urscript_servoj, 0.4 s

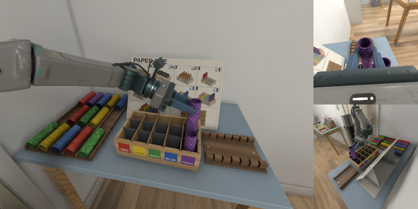R joints -17 8 -35 107 -72 62 -74, 478 -311 183, 5 -93 -36, -100 -6 0, 29. Torso joints 231. Camera 95 -320 427, 80 26 -54, 30 -95 -1
servoj([-0.2971, 0.1431, -0.6038, 1.8588, -1.2649, 1.0807, -1.2920])
rq_move(188)
set_torso([0.231])

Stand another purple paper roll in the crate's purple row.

servoj([-0.2944, 0.1527, -0.6036, 1.8729, -1.2714, 1.0700, -1.2696])
rq_move(203)
